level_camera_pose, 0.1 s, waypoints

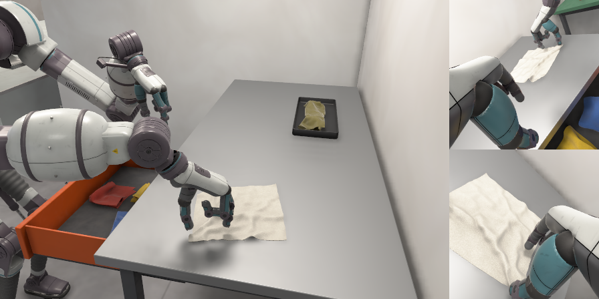R -40 533 700, -2 100 0, 99 2 12, 43, tips 21 15 154, 21 102 155, 9 54 89. L -214 419 1064, 10 99 -10, -75 14 64, 38, tips 21 -18 153, 21 -98 155, 9 -54 93. Base. Camera 1435, 0 44 90, 100 0 0
R490633425498600500599502512043t500500500i500500500m500500500 L447605516510599490425514564038t500500500i500500500m500500500 B500500500

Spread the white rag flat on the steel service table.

R490629426498600500599502514057t500489500i500510500m500500504 Li500501500m500499500 B501500500
